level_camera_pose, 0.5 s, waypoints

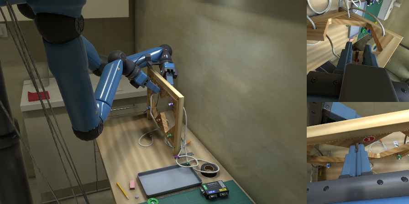R 20 482 1135, 71 66 24, 35 -3 -94, 5. L 82 497 1153, 9 57 -82, 19 -81 -55, 25. Base. Camera 731, 1 43 90, 100 -2 0
R505621534571566524535497406005 L520624538509557418519419445025 B500500500

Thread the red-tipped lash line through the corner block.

R505621534571566524535497406000 L521624538509557419519419445000
